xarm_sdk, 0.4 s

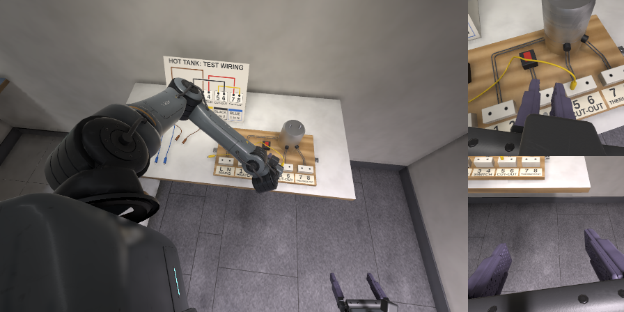R 494 -101 1062, 33 68 -65, 94 -32 14, 94. L 454 365 1005, 50 58 -65, 63 -75 -19, 18. Base. Head 71 63. Camera 181 60 1770, 15 43 -89, 95 -33 0
right.set_servo_cartesian([494.3, -101.3, 1061.8, 168.0, -48.3, 80.2])
right.set_gripper_position(850)
left.set_servo_cartesian([454.1, 365.0, 1005.2, -164.0, -47.5, 28.0])
left.set_gripper_position(165)
base.move(0.0, 0.0, 0.0)
head.move(70.9, 63.0)

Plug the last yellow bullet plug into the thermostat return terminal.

right.set_servo_cartesian([494.1, -101.2, 1061.6, 168.0, -48.2, 80.2])
left.set_servo_cartesian([389.7, 435.5, 1014.0, -161.1, -29.3, 10.5])
left.set_gripper_position(384)
base.move(0.0, -0.1, 0.0)
head.move(70.8, 63.0)
